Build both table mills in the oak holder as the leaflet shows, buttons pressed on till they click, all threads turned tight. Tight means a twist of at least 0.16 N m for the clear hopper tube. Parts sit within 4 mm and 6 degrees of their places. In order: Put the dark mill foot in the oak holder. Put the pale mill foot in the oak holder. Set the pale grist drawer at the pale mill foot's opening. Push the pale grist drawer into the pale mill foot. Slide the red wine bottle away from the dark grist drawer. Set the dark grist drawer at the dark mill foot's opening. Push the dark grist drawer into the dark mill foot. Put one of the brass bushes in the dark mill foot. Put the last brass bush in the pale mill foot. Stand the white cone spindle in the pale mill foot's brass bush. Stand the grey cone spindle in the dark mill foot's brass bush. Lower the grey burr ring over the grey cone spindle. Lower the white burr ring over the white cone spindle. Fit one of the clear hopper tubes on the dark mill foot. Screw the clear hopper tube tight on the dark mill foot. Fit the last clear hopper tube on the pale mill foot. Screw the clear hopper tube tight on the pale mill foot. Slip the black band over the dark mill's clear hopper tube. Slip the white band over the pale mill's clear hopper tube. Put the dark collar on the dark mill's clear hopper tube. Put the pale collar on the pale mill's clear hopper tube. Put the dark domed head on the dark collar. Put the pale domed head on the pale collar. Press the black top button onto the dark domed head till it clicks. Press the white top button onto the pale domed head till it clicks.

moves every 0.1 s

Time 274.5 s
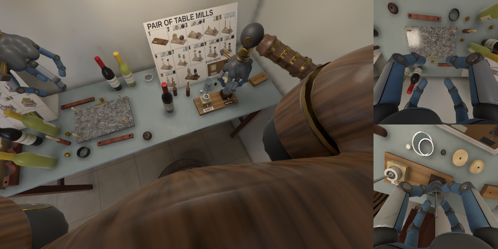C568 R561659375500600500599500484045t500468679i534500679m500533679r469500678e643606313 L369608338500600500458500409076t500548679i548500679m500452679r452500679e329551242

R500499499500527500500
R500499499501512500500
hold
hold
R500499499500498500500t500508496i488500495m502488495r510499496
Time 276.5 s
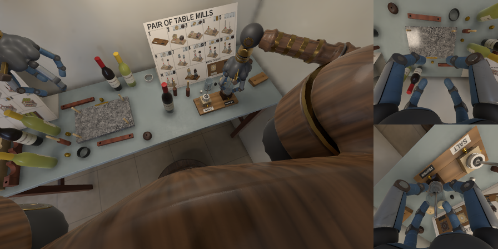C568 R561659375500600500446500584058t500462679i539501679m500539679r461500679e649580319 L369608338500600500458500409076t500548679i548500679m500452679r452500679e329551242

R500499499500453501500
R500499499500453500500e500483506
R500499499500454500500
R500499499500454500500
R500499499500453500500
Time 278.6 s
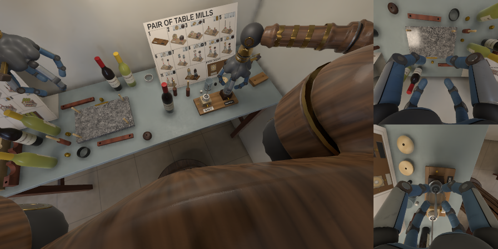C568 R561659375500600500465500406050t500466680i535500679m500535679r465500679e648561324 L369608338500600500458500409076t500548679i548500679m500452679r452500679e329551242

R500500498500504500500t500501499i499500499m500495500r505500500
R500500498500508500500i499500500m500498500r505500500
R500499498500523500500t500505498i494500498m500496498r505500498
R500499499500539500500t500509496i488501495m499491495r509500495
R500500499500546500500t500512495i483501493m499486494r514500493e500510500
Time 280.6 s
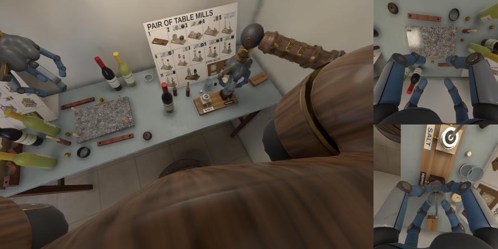C568 R561659375500600500519500598045t500468678i533499679m501532678r468501678e648589317 L369608338500600500458500409076t500548679i548500679m500452679r452500679e329552242

R499499499500549500500r513497494e495518499
R500499499500550500500i485505493m495486494r514493494
R500499499500550499500i487512494m490486494r514486493
R500499499500550499500e493521498
R500499498500547500500i488515495m486488495r514483494
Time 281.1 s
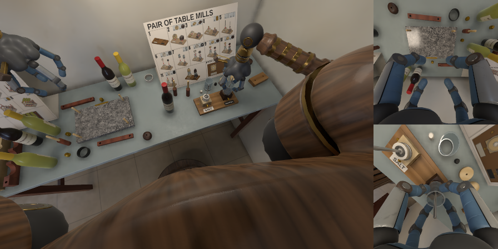C568 R561659375500600500594500535044t500468679i531495678m507531678r468507678e645600315 L369608338500600500458500409076t500548679i548500679m500452679r452500679e329551242

R500499498501537500500
R500500498500524500500i488512495m486489495e496509501
R500500498500512499500
R500500499500505499500
hold
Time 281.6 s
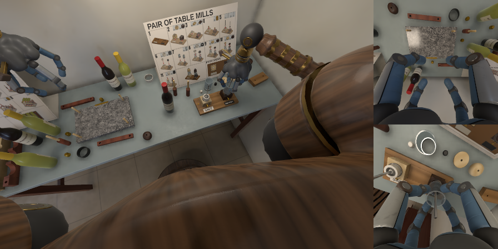C568 R561659375501600500600499499045t500468679i531498678m504532678r467503679e644604314 L369608338500600500458500409076t500548679i548500679m500452679r452500679e329551242

Rm488487494r515489493
Rt500506498i492504497m496492497r509496497 L504500500t500495500i496500500m500504500r505500500
Rt500501500i499501500m499499500r502499500 L514503505m500505500
Rt500499500i501500500m500501500r499500500 L526506510500499500500t500495500i496500500r505500500
Rt500499500i501501500m499501500r498499500 L537509516t500499500i500499500m500501500r501500500
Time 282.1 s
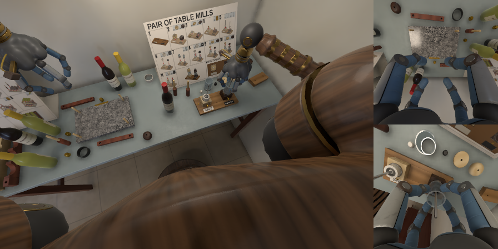C567 R561659375501600500600499498048t500467679i533497679m505534679r467504679e644604314 L375610341500600500459500409067t500543679i544500679m500456679r456500679e330552247

R501497499t500498499i502501499m499502499r498499499 L545511519500499500500t500496499i495500499m500505499r506500499e510502540
R501490499t500497500i502501500m499502500r497499500 L548511520500499500500t500499500i498500500m500502500r502500500e513499543
R500480499t500493500i507501500m498507500r494499500e507475509 L548510520500499500500t500496499i495500499m500505499r505500499
R500468498i507501500m497506500r494498500e508464513 L547511519500499500500t500500501i500500501m500500501r499500501
R500461499i505501500r496498500e507464512 L546511518r499500500
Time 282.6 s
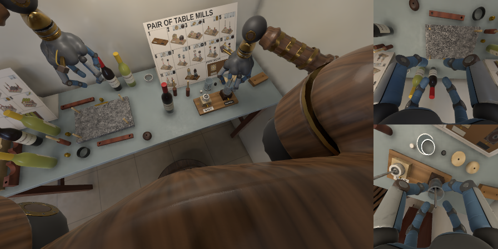C568 R561651375501600500600499497060t500460679i539498679m502540679r461502679e646595317 L400616352499600499461499408060t500540678i540500678m500460678r461500678e337553270

R499464499i502501500m498502500r498498500e507460511 L547512518501499499500
R500471499500499500500i501501500e505464509 L547512519t500501500
R501482501500496501500e501482505 L548511520501499500500
R504491504499492501500e500492503 L548511520
R509495511499489500500 L548512519500499499500
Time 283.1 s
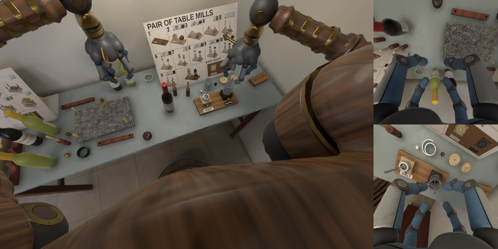C568 R562638376500600500600500503063t500459679i541500679m500541678r459500679e648581319 L427623363499600499463499407063t500541679i542500679m500459679r459500679e351555293

R513495519500486500500 L548512519501498499500
R517495527500484500500 L548512518e533508535
R521494531500483500500 L548512517501499500500e537507535
R524494534501483500500 L547512517e540507534
R525495537501483500500 L548512517501499499500e540508531
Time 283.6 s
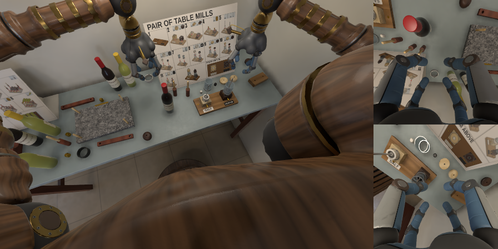C568 R572636391500600499594500533063t500459679i541500679m500541678r459500679e648576321 L454631374499600499465499406063t500542679i542500679m500459679r459500679e370560312

R526494538501482500500 L548511517501498499500e541508528
R527493538501482500500 L548513515e542508526
R527493538501483500500 L549514513501499499500e545510525
R527493539501483500500 L549513512501498499500e545509522
R527494539501483499500 L549513511501498500500
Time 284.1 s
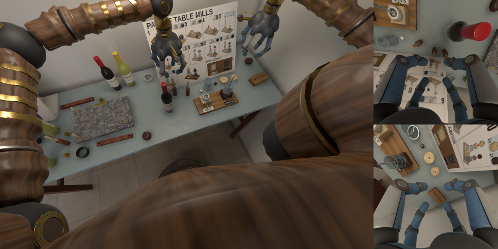C568 R585633411499600499580502560063t500459679i541500679m500541678r459500679e644571327 L478636382500600498468498405063t500542679i542500679m500459679r459500679e393563326

R526494538502484499500 L549514511501498500500
R523495533502485499500e488492518 L549516509501498499500e548513514
R519495528501487499500e488492516 L549515508502498499500e548509512
R514495520501491499500e489495514 L549515507502498500500e551509510
R509497512501495499500e492498510 L549517507501498500500e553510507
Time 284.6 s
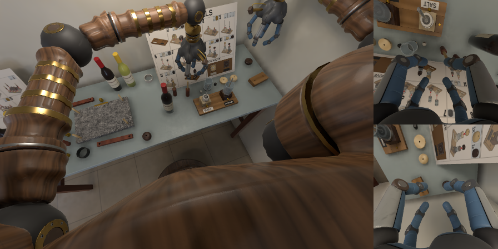C568 R599631431499600498559502581063t500459679i541500679m500541678r459500679e639567334 L508647388499600499472498404063t500542679i542500679m500459679r459500679e420569334

R503498505 L549518507501497499500e555512505
R500499500501499500500 L547519507502497499500e552514501
L540520505502497499500e547512499
L531520503
L518518502502499499500
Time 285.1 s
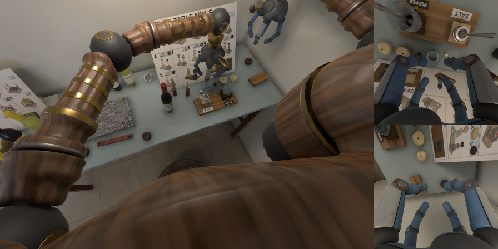C568 R599631432499600499557501582063t500459679i541500679m500541678r459500679e638567335 L532658392499600499477499403063t500542679i542500679m500459679r459500679e445574334

L506515500
L499508499501499500500
hold
L499498499
hold
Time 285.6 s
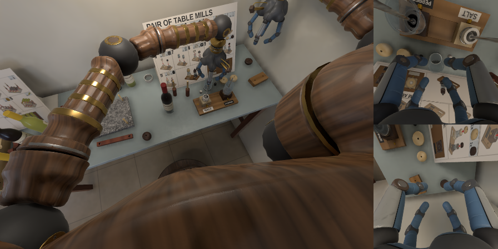C568 R599631432499600499557501582063t500459679i541500679m500541678r459500679e638567335 L534663392499600500478499402063t500542679i542500679m500459679r459500679e448577334

hold
hold
hold
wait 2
R498498498
L499498498
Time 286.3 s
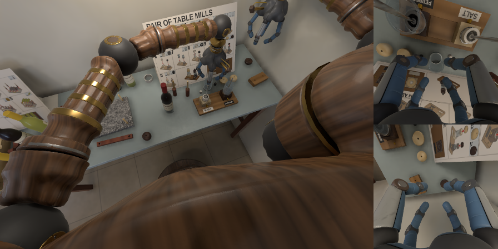C568 R599631432499600499557501582063t500459679i541500679m500541678r459500679e638567335 L534662393499600500478500402063t500542679i542500679m500459679r459500679e448577334

hold
hold
L499506498500501499500
L498513498
L498518498
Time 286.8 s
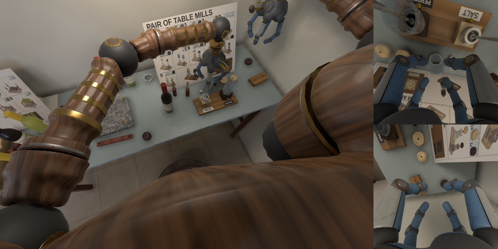C568 R599631432499600499557501582063t500459679i541500679m500541678r459500679e638567335 L533665392500600500477500403063t500542679i542500679m500459679r459500679e447579334

L498519498
L499516498
L499510499
L500505498
R499498498
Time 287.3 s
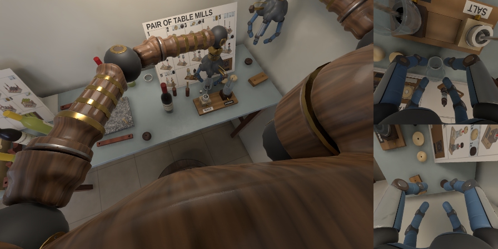C568 R599631432499600499557501582063t500459679i541500679m500541678r459500679e638567335 L533673392500600499477500403063t500542679i542500679m500459679r459500679e449583333

hold
hold
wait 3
Lt500494500i495500500m500506500r504500501
Lr504500501
Lt500494500i494500500m500506500r505500500
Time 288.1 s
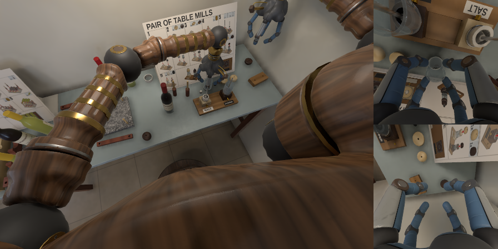C568 R599631432499600499557501582063t500459679i541500679m500541678r459500679e638567335 L533673392500600500477500403053t500536679i538500679m500463679r462500680e449583333

Lt500494500i494500500m500506500r506500500
Lt500494500i494500500m500506500r506500500
Lt500494500i494500500m500506500r506500500
Lt500500499i499500499m500501499r503500499
Lt500495497i495500497m500507496r506500497
Lt500492496i490500495m500512494r510500495
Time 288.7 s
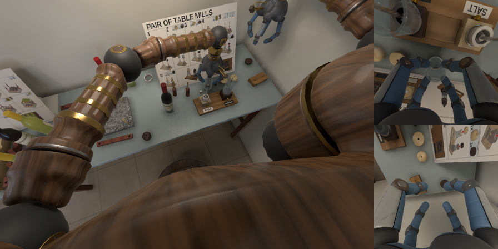C568 R599631432499600499557501582063t500459679i541500679m500541678r459500679e638567335 L533673392500600500477500403047t500533680i534500680m500466680r467500680e449583333

Lt500490496i487500495m500515494r513500495
Lr512500495
hold
Li488500495
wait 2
L499490498501498500500e503493501
L498479497501495500500e500487503
